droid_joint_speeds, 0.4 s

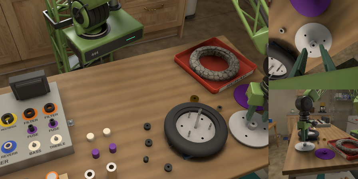R joints -8 40 93 0 47 51, 900 125 62, 0 0 -100, 68 73 0, 38. Torso joints 567. Base. Camera 1107 -507 769, -55 40 -73, 58 81 0

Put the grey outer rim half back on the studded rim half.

[0.00, 0.00, 0.00, 0.00, 0.00, -0.07, 0.63, 0.000, 0.000, 0.000, 0.000]
